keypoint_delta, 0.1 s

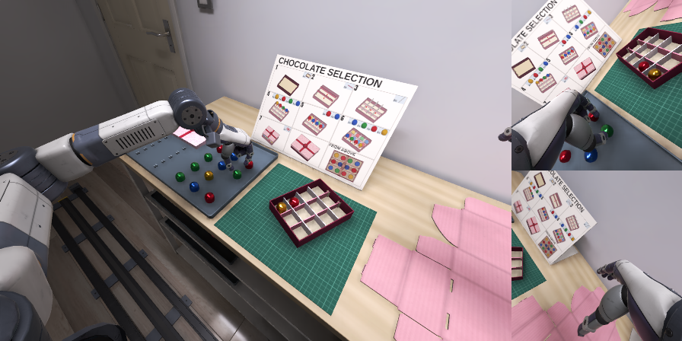R 420 210 245, 0 100 0, 27 0 96, 96, tips 15 -12 123, 21 106 124, 4 106 125, -13 107 122, -28 104 102. L -49 422 459, 0 100 -1, -88 0 -47, 19, tips 15 -23 124, 15 -70 126, 7 -44 74, -10 -40 66, -21 -39 60. Base. Head 15 44. Camera 482, 0 70 72, 100 0 0

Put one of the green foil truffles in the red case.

R500500500 L493501505503499502495499498t500499500i500500500m500500500r500501500l500500500 B500500500
